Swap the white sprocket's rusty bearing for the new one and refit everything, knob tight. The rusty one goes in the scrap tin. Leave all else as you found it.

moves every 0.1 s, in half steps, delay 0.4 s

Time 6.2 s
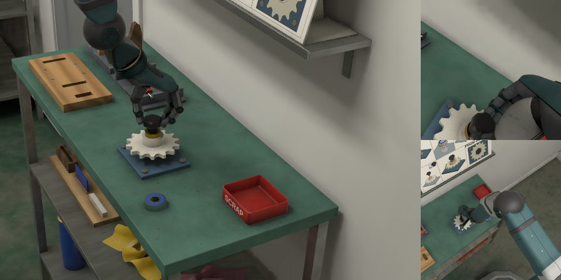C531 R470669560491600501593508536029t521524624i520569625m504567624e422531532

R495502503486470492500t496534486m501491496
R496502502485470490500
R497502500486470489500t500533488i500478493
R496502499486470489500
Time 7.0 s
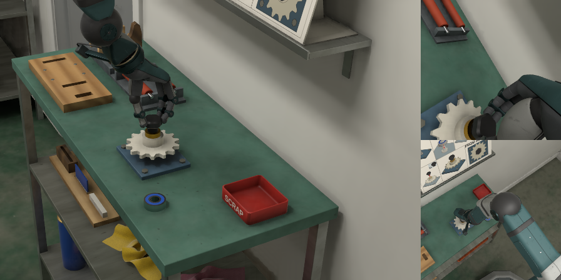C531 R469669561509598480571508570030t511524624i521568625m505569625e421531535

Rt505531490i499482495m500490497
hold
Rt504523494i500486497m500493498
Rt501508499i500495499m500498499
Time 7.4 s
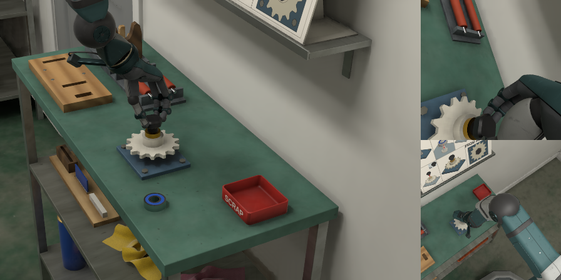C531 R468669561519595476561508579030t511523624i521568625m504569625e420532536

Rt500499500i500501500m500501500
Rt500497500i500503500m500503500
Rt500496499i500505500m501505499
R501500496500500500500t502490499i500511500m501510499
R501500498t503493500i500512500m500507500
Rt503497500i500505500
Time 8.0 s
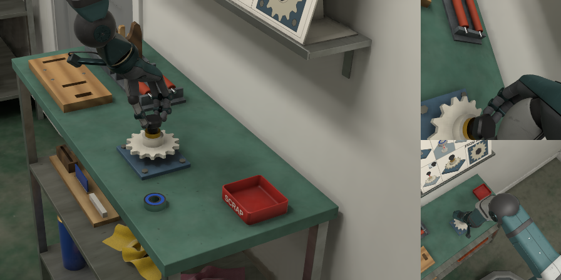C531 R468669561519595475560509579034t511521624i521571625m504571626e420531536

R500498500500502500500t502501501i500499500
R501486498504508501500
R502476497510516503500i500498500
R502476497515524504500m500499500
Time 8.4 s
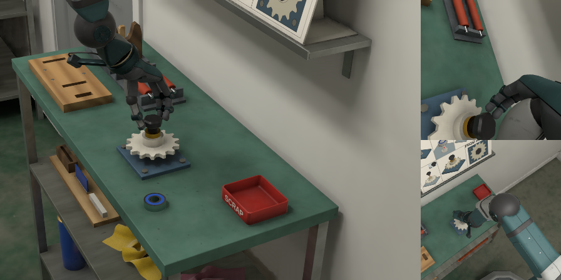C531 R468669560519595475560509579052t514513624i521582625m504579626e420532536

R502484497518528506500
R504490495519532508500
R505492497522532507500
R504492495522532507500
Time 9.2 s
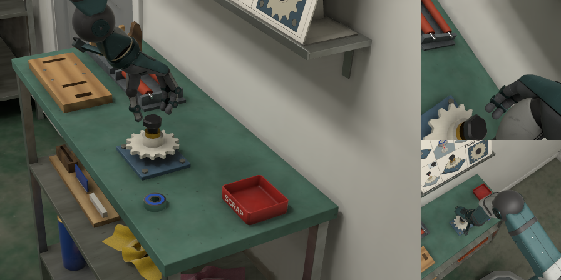C531 R469664560508599490581500559048t515515625i521579625m504578626e420527533

hold
hold
hold
Rt505502500i500503500m500501500
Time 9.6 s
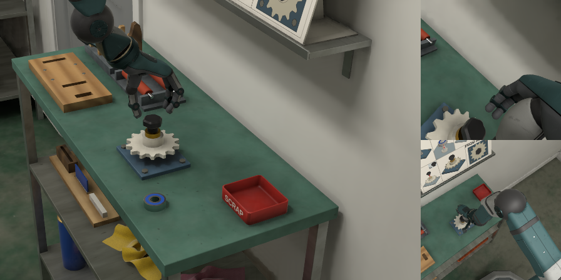C531 R469662560502600501590497544048t515515625i521579625m504578626e421526532

Rt530518498i501516499m500512502
Rt550540485i503545488m500536500
Rt548560468i505554478m500557489
Rt520567456i504544475m500558477
Rt489556460m500539477
Rt488530477i501510490
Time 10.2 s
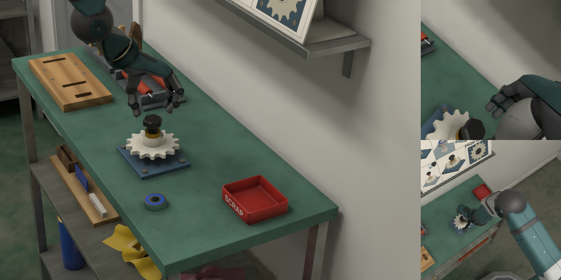C531 R469662560502600501590497544049t533523625i522589625m504585627e421526532

Rt494510492i501503497m501504496
Rt498496506i501494507m501480513
Rt492488515i502483515m501424519
Rt482482518i503478518m501394483
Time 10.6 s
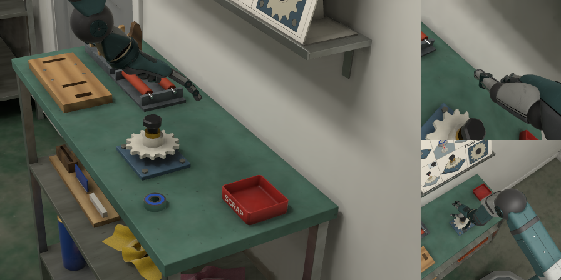C531 R469662560502600501590497544037t569591583i526639601m504647609e421526532

Rt474482513i502476515m501415448
Rt481487508
Rt490494502i499489505
Rt497497500
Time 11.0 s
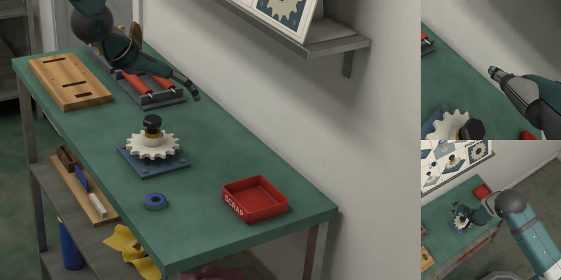C531 R469662560502600501590497544008t556594586i528632609m505602625e421526532

Rt500499500m500501494
R500488497t500499499
R498464493499502504500m500501496
R494458482494504513500
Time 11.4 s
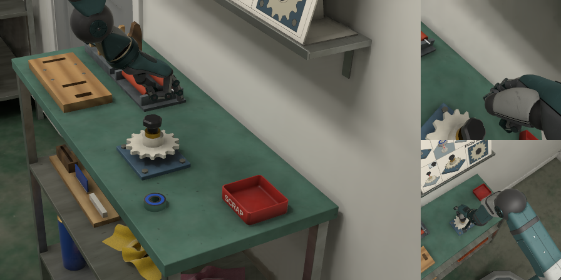C531 R469662560502600501590497544000t533579596i529611621m506539570e421526532

R486478469489504524500
R484500459487506530500
R483506456484506533500
R482506455486508534500
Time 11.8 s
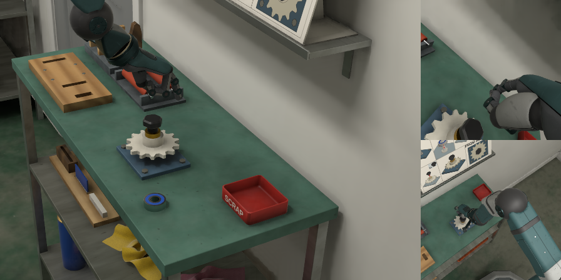C531 R469658559500600500590499543000t533578594i529610621m506540564e419521531

R482508455486508534500
R484520465489506527500
R491538483492502517500
R498540506497498508500
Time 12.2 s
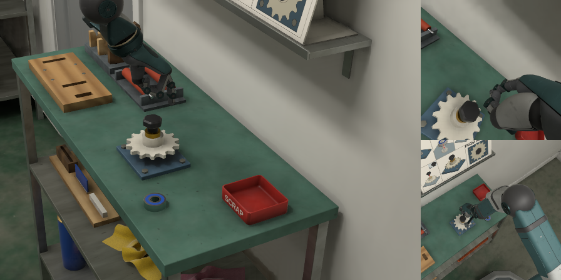C531 R465657552483598492590519539000t533578594i529610621m506540564e420518528

R504522531499494502500
R503504541500492500500
R499498537500492500500
R490500533500492500500i503500500
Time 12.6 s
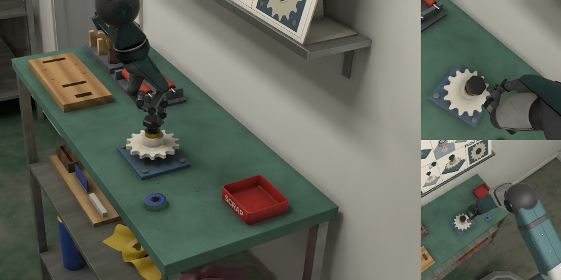C531 R461663545463592486586539533000t533578594i529610621m506540564e423524526

R479500527500492500500
R471500521500492500500i503495502
R464500510i504494502
R466500498i504492503
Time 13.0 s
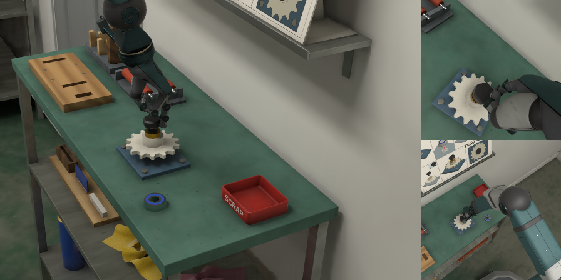C531 R462664550463592484584540536000t533578594i525612620m506540564e422526529

R468500485i502490504
R476500476500502500500i499488506
R485500468500506500500i497487506
R500500462499508502500i493488506
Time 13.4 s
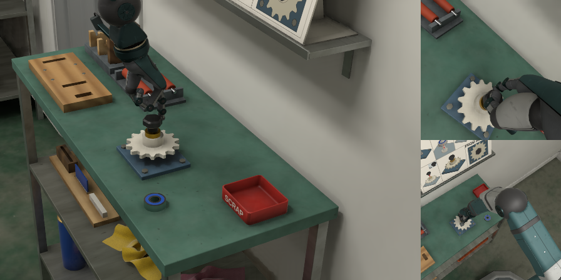C531 R459664554465592483583539540000t533578594i529620617m506540564e420525532

R515500458499510502500i491489504
R531500464500512500500i490495502
R543500475500510500500i493498501
R541500497i496503500
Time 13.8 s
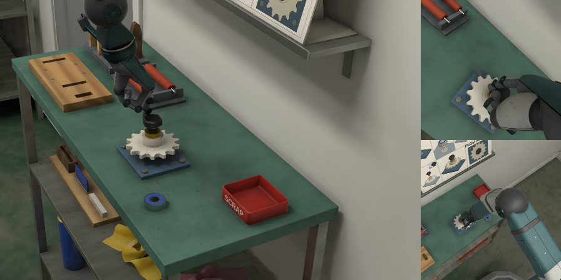C531 R453664551465592483583539540000t533578594i538609621m506540564e420523531

R527500521500498500500i500508498
R511498534500494500500i502509497
R501498534501494498500i503508497
R491498531501494498500i503504499
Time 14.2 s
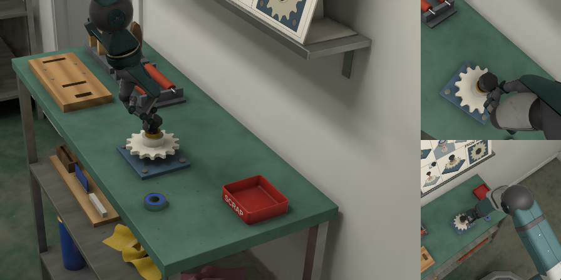C531 R459664546463592485585540535000t533578594i527600625m506540564e422524527

R481500528500492500500i504502499
R471500521500492500500
R466500511i504495502
R466500498i504491504
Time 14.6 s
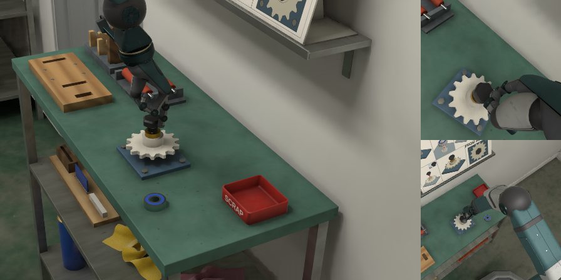C531 R462664551464592484584539537000t533578594i525611621m506540564e422525530

R468500485i503490505
R474500475499502502500i500489505
R485500468499504502500i498488506
R498500463499508502500i494489505
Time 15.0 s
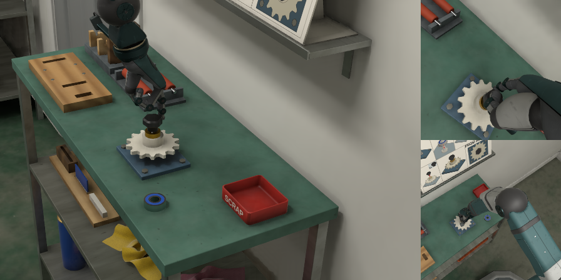C531 R458664554465592483583539540000t533578594i530620617m506540564e420524532

R514500460499510502500i492491504
R530500462500512500500i490496501
R545500472500510500500i492499500
R542500495i495503499
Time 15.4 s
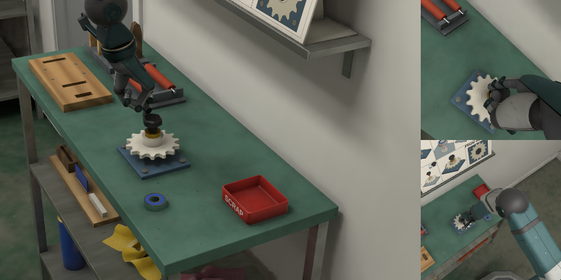C531 R454664552465592483583539540000t533578594i539613620m506540564e420523531

R530500521500498500500i496506498
R513498536500494500500i500507498
R500498536500494500500i502504499
R489500530500494500500i505505499
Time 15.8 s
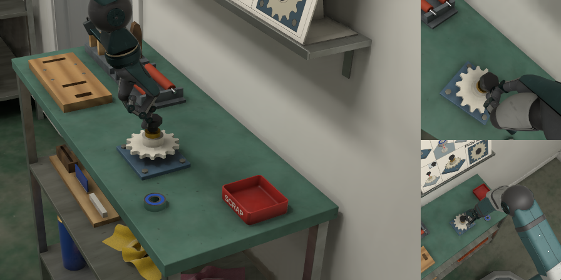C531 R459664546463592485585540535000t533578594i529601624m506540564e422524527

R478500528500492500500i506502499
R469500524500492500500i507500500
R464500513i507498501
R464500497i504492504
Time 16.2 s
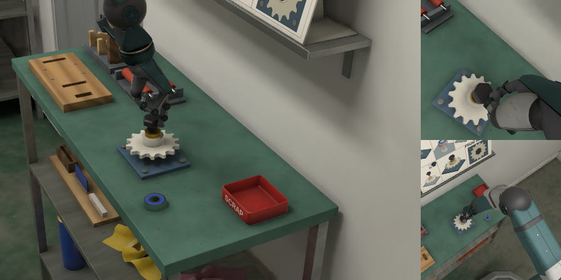C531 R462663550463592484584540536000t533578594i523608621m506540564e422525529

R468500485i502490505
R476502476499500502500i499489506
R485502468499504502500i497489506
R498502460499508502500i494490505
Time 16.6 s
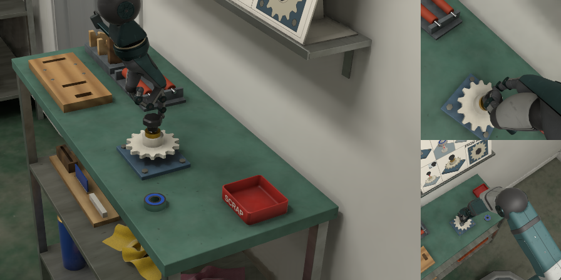C531 R458663555465592483583539540000t533578594i532620617m506540564e420524532

R512502459499510502500i492492503
R530502462499512502500i490497502
R544500473500510500500i492499500
R539504482503508492500i494502499
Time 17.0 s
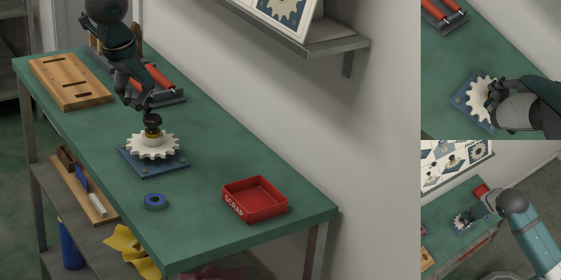C531 R453663551465592483583539540000t533578594i539610621m506540564e420522531

R517510488509504479500i495503499
R499512489510502475500i499508498
R495506491i502508498
Ri503506498
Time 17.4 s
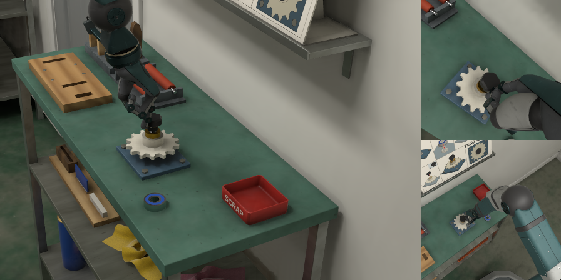C531 R459663546464592485585539535000t533578594i529601624m506540564e422523526

hold
hold
R511492521494498513500
R518486542490494525500
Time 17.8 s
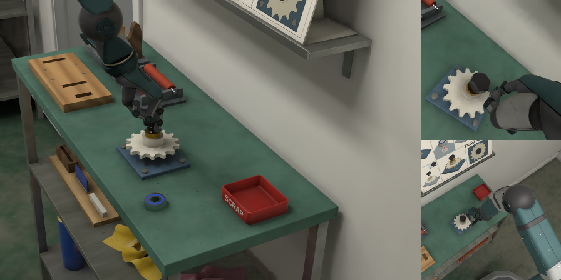C531 R460665544475596490590527535000t533578594i527608623m506540564e423524526

R511488547491492521500
R496494538495492509500
R483498528499492502500
R475498521500492500500
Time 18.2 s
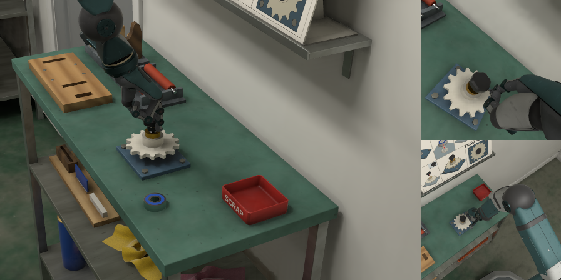C531 R460665545472595489589530535000t533578594i529610622m506540564e422524526

R469500514i503494502
R465500506499496502500i504493503
R466500491i502489504
R470500479499500502500i500487506
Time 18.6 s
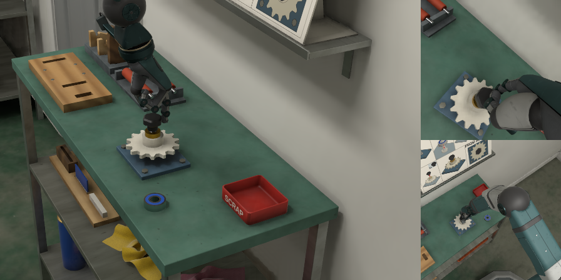C531 R461663553465592484584539538000t533578594i526617619m506540564e421525531

R479500471500504500500i497485506
R493500464500506500500i492486506
R509500459500510500500i491489504
R524500460500512500500i491496502
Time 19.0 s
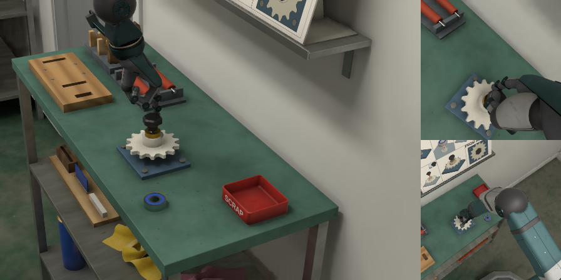C531 R457663554465592483583539540000t533578594i534619617m506540564e420523532

R536500470500510500500i494498501
R541500487500506500500i496499500
R533500510500502500500i500508498
R521500529500496500500i502510497
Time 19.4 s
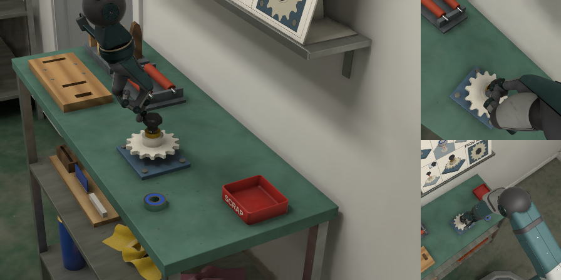C531 R454663548464592484584539538000t533578594i530599624m506540564e421522528

R506500535500494500500i503509497
R496500535500492500500i503504499
R484500530500492500500i503503499
R473500525500492500500i504500500
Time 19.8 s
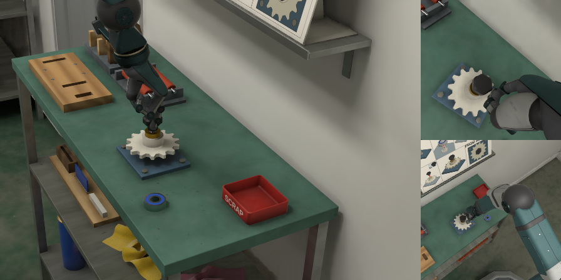C531 R461663547464592485585539535000t533578594i526603624m506540564e422524528

R463500522499492502500i504497501
R459500523500490500500i504495502
R473500522503492492500i504490504
R492496519508496483500i502490504
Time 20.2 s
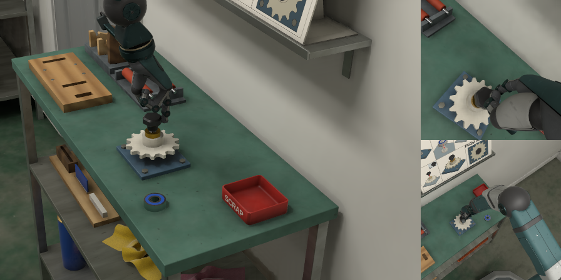C531 R462663552464592484584539538000t533578594i525614620m506540564e421525530

R520496513514500476500i500496502
R535498507516502470500i498500500
R540500504516504467500
R540500504516504467500
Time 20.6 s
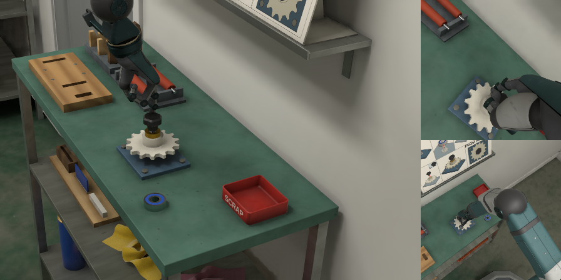C531 R456663557467593483582537543000t533578594i530612620m506540564e419523533

R536500503515502471500
R527502501511502476500
R514500501
hold
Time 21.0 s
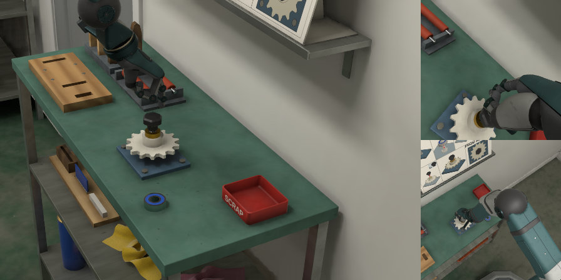C531 R463662559486599493588515545000t533578594i529609621m506540564e419523533

hold
hold
Rt500498502i499500500
Rt498484515i498499501m500498512
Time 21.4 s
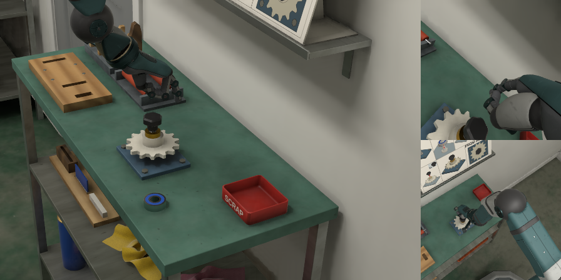C531 R469662560502600501590498544000t533578594i529610621m506540564e421526532

Rt493453531i497498502m499510540
Rt488426528i496497503m500541557
Rt486432515i496496502m500565546
Rt488451500i498497502m501557522
Rt492475496m502529503
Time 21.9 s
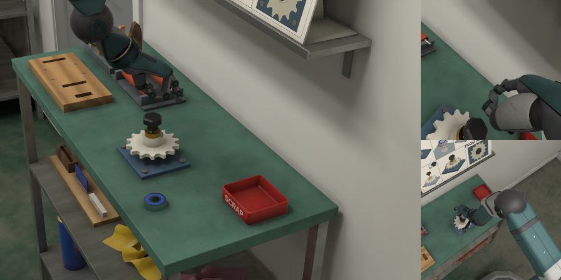C531 R469662560502600501590497544000t532570603i528609622m506538571e421526532

Rm501511499
hold
hold
R503502500503506505500t500502501i500497501m500497500
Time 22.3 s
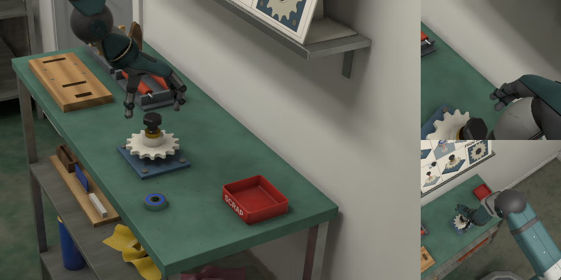C531 R469662560502600501590497544096t517492624i524606624m506602626e421526532

R503504500506514512500t500511501i500485501m500488500
R503506500508518516500t500511501m500487500
R502508501506520518500t500513501i500489500m500488500
R502512501504516514500i500490499m500488500
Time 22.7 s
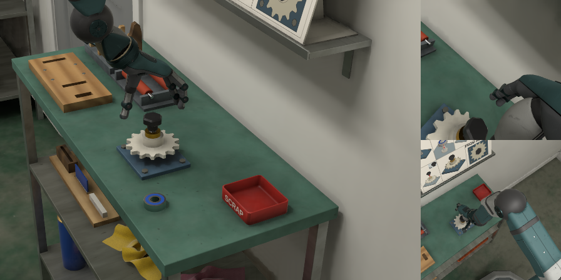C531 R469663560501600502590498543096t515488623i524605625m506605625e421526532

R501514498503510510500t500504499i500489500m500488500
R501518498502506504500t500502498i500488500m500488500
R500518500t500507499i500495500m500489500
R500514500t500510500i500495500m500495500
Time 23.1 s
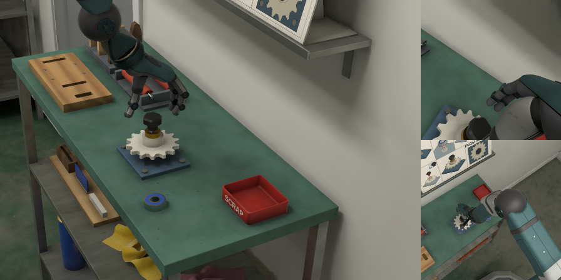C531 R469664560491599506595506532073t515502627i524590626m506591625e421527532

Rt500511500i500496500m500496500
Rt500500499i500499500m500499500
Rt500506499i499495499m500494499
Rt500504500i500495500m500496500
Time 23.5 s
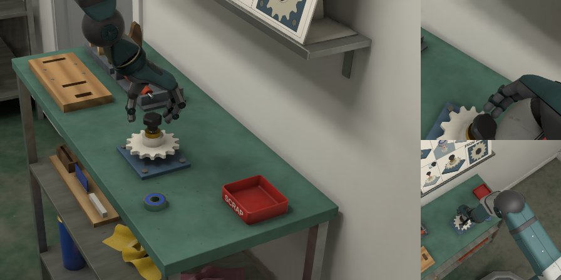C531 R469668560489599508596509528052t515510625i524578625m506576625e422531532

Rt500512500i500490500m500496500
Rt500511500i500497500m500496500
Rt500507500m500499500
Rt501510498i499495499m500495499
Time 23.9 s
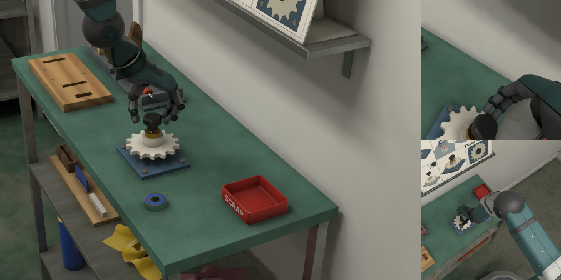C531 R469668560489599508596508528043t515515624i523573625m506572625e422531532

Rt502520494i499488497m500489496
hold
Rt501521494i499486497m499487496
Ri498487497
hold
Rt502522494
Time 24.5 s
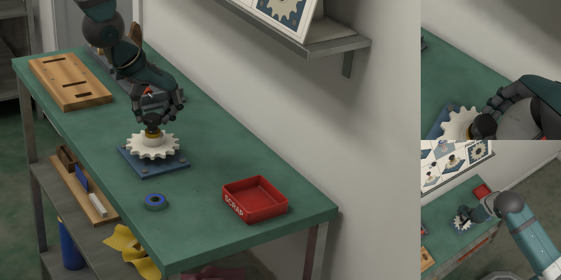C531 R469668560489599508596508528030t515523624i525568625m506569625e422531532

hold
R498500499499498502500
R497500500493488499500
R497498500488478496500t502524493i498487496m500488496
R496498502485472493500t502527492i498485496m500486495
R496496502485474493500t502530490i498484495m500485494
R497494500490482497500t502531489i498483495m500484494
R497492500
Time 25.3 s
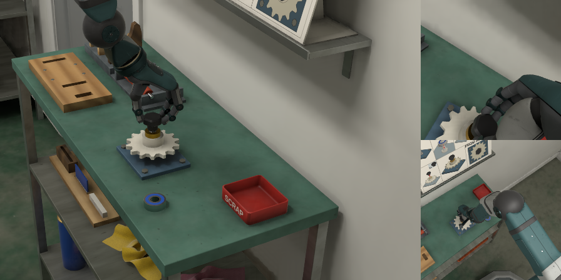C531 R469668560489599506595509531030t516523624i524568625m506569625e422531532

hold
hold
Rt501523493i497487496m499487495
Rt500508498i499496499m500495498
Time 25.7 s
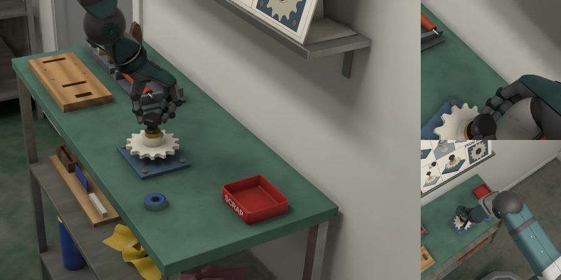C531 R469668560493600495589508546029t516524624i525568625m506569625e422530533

Rt500499500i500501500m500501500
Rt500497500i501503500m500503500
Rt500495500i500504500m500504500
Rt500492500i499509500m500508499
Rt500495500i499507500m500506499
Ri499504500m500503500
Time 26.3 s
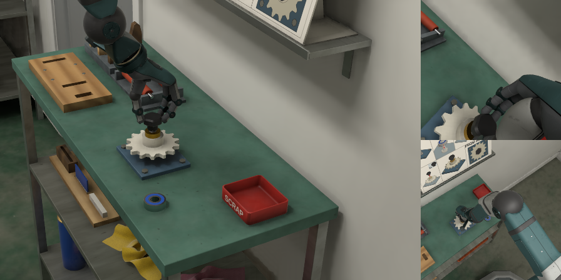C531 R469667560493600495588508546033t516522624i525570626m506571626e421529533

R501500498500502500500
R501504498506510502500i500499500m500499500
R501508498511520506500
R501506498515528507500
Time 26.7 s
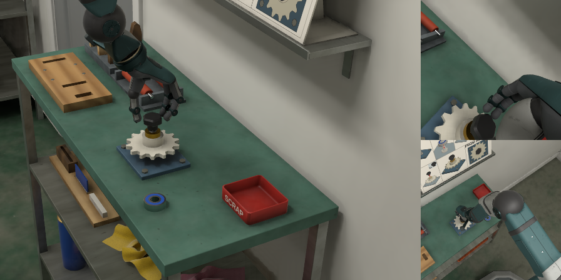C531 R469667560493600495588509546046t516516624i524577626m506578625e421529533

R502502497516528505500
R501500496516528505500
R501500496516528505500
R501500496518528504500
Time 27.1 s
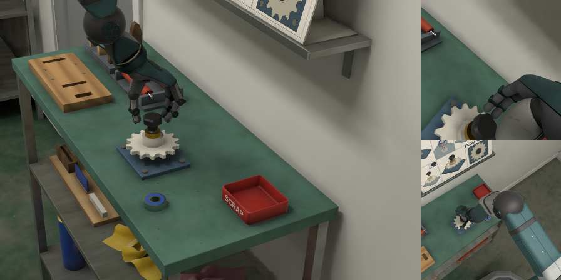C531 R469668560491600499591509540047t516516624i524577626m506578625e422530533

R501500496518528504500
R499500494519528502500
R499500494519528502500
R499500494520528500500
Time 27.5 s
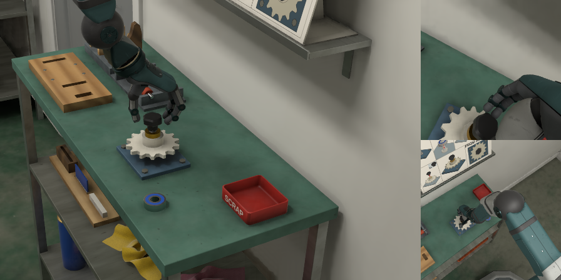C531 R469668560488598514598509520046t516516624i524577626m506578625e422531531

R501500496518526499500
R498502496513516500500
R498502499506506499500
R500500500
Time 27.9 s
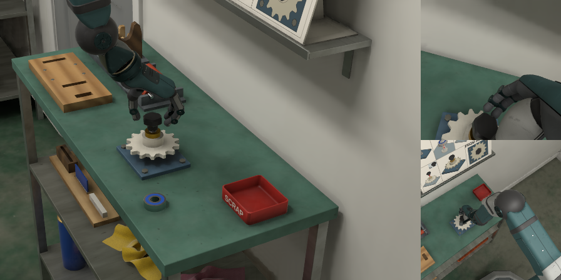C531 R469668560491595529600509501046t516516624i524577626m506578625e423531531

Rt499506500i500493500m500494500
Rt499512500i500488500m500488500
Ri500494500
Rt500503500i500494500m500498500
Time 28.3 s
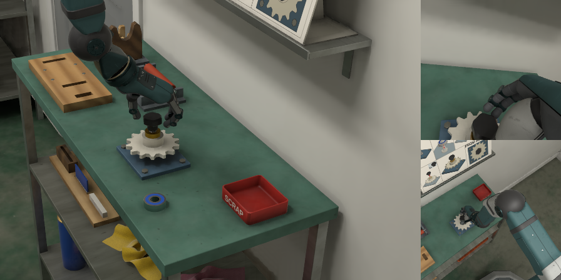C531 R469668560494593537599509492046t516516624i524577626m506578625e423532530

Rt501510498i499494498m500495498
Rt502522493i498488496m500489495
Rt503532489i498484495m500484494
Rt502524493i498488497m500488496
